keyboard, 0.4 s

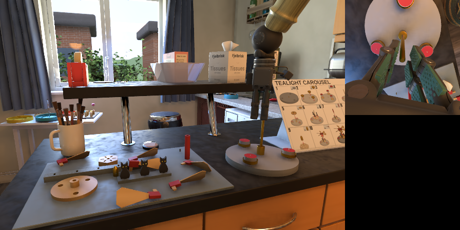R 285 143 700, -1 100 1, -42 0 -91, 22. Base. Camera 311, 0 21 98, 100 0 0

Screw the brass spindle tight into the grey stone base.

> s10 q45
